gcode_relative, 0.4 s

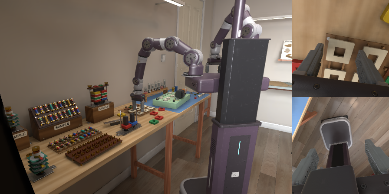R 336 -101 303, 0 0 -100, 0 -100 0, 94. L 302 504 47, 0 0 -100, 71 70 -1, 64. Base. Camera -1019 647 498, 96 -15 -26, -15 -99 0

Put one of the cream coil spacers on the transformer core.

T1 G91 G1 X-0.3 Y0.1 Z0.1
T2 G91 G1 X1.5 Y-0.4 Z-4.9
